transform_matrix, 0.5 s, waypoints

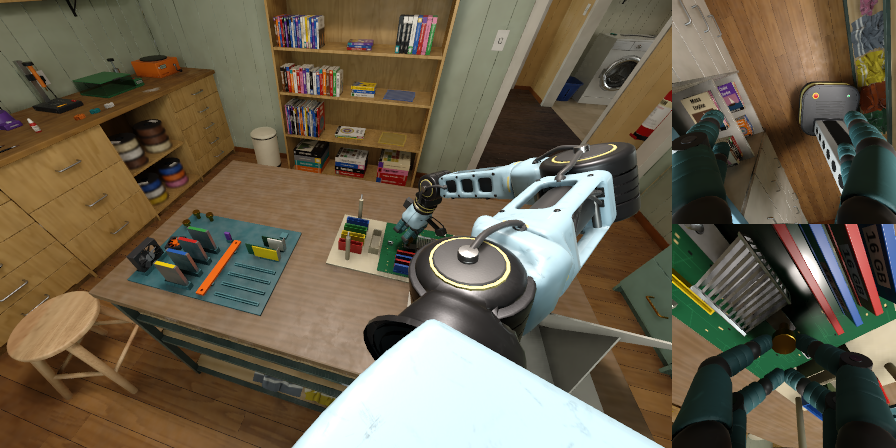R 237 -656 73, 20 -7 -98, 30 96 -1, 19, tips 19 -17 131, 19 18 131, -19 6 127, -19 -6 127. L 299 356 232, 0 0 -100, 0 -100 0, 112, tips 19 66 131, 19 -66 131, -19 -66 131, -19 66 131. Base. Head -55 44. Camera 97 -69 661, 41 -59 -70, -82 -57 0
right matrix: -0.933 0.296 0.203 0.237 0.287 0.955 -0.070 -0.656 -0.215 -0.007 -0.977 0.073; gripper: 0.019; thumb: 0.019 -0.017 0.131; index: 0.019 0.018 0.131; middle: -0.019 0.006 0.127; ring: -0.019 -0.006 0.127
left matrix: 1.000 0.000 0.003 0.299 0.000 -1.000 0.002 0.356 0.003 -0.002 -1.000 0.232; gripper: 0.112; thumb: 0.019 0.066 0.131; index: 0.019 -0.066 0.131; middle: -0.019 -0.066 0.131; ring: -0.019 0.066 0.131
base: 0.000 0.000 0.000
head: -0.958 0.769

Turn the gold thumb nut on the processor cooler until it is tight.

right matrix: -0.270 0.961 0.060 0.229 0.936 0.277 -0.217 -0.666 -0.225 -0.002 -0.974 0.074; gripper: 0.005; thumb: 0.018 -0.016 0.131; index: 0.019 0.016 0.130; middle: -0.019 0.006 0.126; ring: -0.019 -0.005 0.127
left matrix: 1.000 0.000 0.002 0.299 0.000 -1.000 0.001 0.357 0.002 -0.001 -1.000 0.231
